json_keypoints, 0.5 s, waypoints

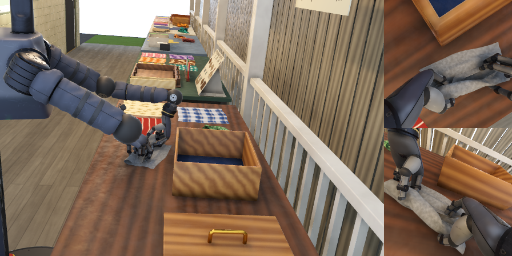R 463 35 20, 12 24 -96, 90 -44 0, 51, tips 15 10 124, 23 74 125, 6 77 125, -10 40 66, -21 39 60. L 528 145 36, -83 9 -55, -52 23 82, 17, tips 14 -30 124, 24 -60 127, 6 -64 125, -10 -43 56, -22 -42 51. Base. Camera 152 -1453 686, 32 89 -33, 95 -31 8
{"right": {"points": [449.5, 6.5, 135.6, 431.8, 50.6, 19.9, 495.2, 19.4, 19.9], "thumb": [15.0, 10.2, 124.4], "index": [23.2, 74.4, 125.2], "middle": [5.9, 77.4, 125.3], "ring": [-10.1, 40.0, 65.8], "little": [-21.4, 38.7, 59.5]}, "left": {"points": [627.1, 134.7, 102.7, 518.0, 149.4, 51.5, 537.4, 140.7, 21.0], "thumb": [14.2, -29.8, 124.4], "index": [24.2, -60.5, 126.5], "middle": [6.4, -63.6, 124.7], "ring": [-10.1, -43.3, 55.8], "little": [-21.8, -41.9, 51.1]}, "base": [0.0, 0.0, 0.000]}

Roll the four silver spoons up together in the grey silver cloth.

{"right": {"points": [449.1, 7.3, 136.4, 438.7, 47.8, 20.7, 487.4, 23.8, 20.7], "thumb": [15.0, 19.2, 124.4], "index": [23.4, 66.6, 125.2], "middle": [5.9, 67.8, 125.3], "ring": [-10.1, 39.9, 65.4], "little": [-21.2, 38.7, 59.7]}, "left": {"points": [626.0, 141.0, 103.4, 520.1, 147.2, 46.2, 532.2, 142.7, 27.7], "thumb": [16.8, -48.3, 118.3], "index": [21.7, -47.2, 122.2], "middle": [6.0, -58.3, 122.4], "ring": [-10.3, -43.6, 55.6], "little": [-21.3, -41.4, 51.5]}, "base": [0.1, 0.0, 0.000]}
